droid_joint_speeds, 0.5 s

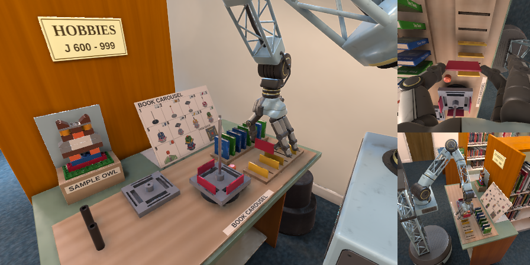R joints -26 49 -67 135 70 48 94, 451 -214 128, 0 1 -100, -99 12 0, 78, tips 0 -53 176, 30 103 173, 0 48 178, -30 108 170. Torso joints 549. Camera 182 450 499, 62 -66 -43, -74 -67 -5

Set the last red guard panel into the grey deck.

[-0.53, -0.02, -0.02, 0.02, -0.02, 0.00, 0.50, 0.58, 0.000, 0.000, 0.000, 0.000, -0.004, 0.002, 0.000, 0.000, 0.000, 0.000, -0.017, 0.008, 0.001]
